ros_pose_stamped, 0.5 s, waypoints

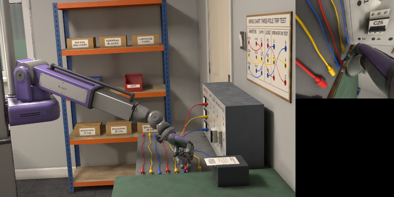R 563 -571 831, -25 -62 -74, 94 -33 -4, 0, tips 15 38 122, 16 61 122, 7 32 73, -8 29 67, -17 31 59. Base. Camera -71 -1974 1391, 32 93 -18, 94 -34 -5
pose: {position: {x: 0.5630, y: -0.5713, z: 0.8306}, orientation: {x: 0.758, y: 0.545, z: -0.302, w: 0.193}}
gripper: {position: 0.0000}
thumb: {thumb_x: 0.0154, thumb_y: 0.0380, thumb_z: 0.1218}
index: {index_x: 0.0164, index_y: 0.0605, index_z: 0.1220}
middle: {middle_x: 0.0065, middle_y: 0.0325, middle_z: 0.0731}
ring: {ring_x: -0.0082, ring_y: 0.0289, ring_z: 0.0667}
little: {little_x: -0.0172, little_y: 0.0307, little_z: 0.0585}
base: {forward: 0.0000, left: 0.0000, turn_left: 0.000}

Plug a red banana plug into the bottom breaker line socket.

pose: {position: {x: 0.5577, y: -0.5726, z: 0.8278}, orientation: {x: 0.758, y: 0.545, z: -0.303, w: 0.193}}
thumb: {thumb_x: 0.0164, thumb_y: 0.0450, thumb_z: 0.1195}
index: {index_x: 0.0171, index_y: 0.0548, index_z: 0.1210}
middle: {middle_x: 0.0065, middle_y: 0.0325, middle_z: 0.0728}
ring: {ring_x: -0.0083, ring_y: 0.0290, ring_z: 0.0652}
little: {little_x: -0.0166, little_y: 0.0307, little_z: 0.0591}
